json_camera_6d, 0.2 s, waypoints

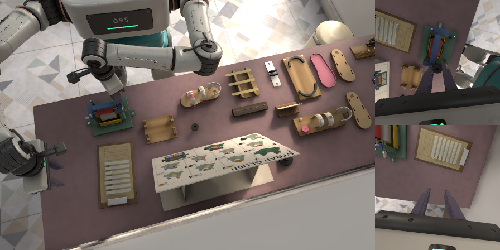R -392 154 817, -4 34 94, 25 91 -32, 42. L -251 -100 941, -4 34 94, -59 -77 25, 25. Base. Camera 999, 4 -33 -94
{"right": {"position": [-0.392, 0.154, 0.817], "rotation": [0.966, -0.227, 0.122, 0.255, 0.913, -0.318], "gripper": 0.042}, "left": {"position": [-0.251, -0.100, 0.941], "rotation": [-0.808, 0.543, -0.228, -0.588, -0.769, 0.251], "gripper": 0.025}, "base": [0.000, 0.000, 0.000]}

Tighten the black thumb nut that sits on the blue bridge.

{"right": {"position": [-0.392, 0.154, 0.818], "rotation": [0.966, -0.227, 0.122, 0.255, 0.913, -0.317], "gripper": 0.042}, "left": {"position": [-0.251, -0.100, 0.942], "rotation": [-0.576, 0.762, -0.296, -0.816, -0.553, 0.165], "gripper": 0.040}, "base": [0.000, 0.000, 0.000]}
